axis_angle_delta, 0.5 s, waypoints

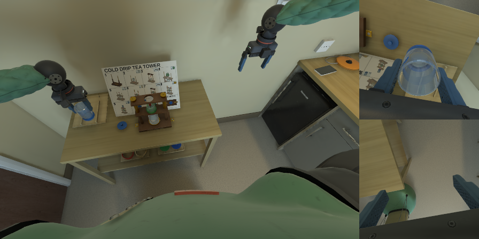R 662 -475 339, 0 0 -100, 0 -100 0, 110. L 635 347 245, 0 0 -100, -1 100 0, 58. Base. Camera 131 -14 807, 54 -11 -84, -19 -98 0

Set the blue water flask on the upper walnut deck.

right position: 0.0 -0.1 -0.1
left position: 1.2 -17.3 8.2; rotation: -0.01 0.01 -1.00 17.9; gripper: 4.7
base: 0.0 0.0 0.0
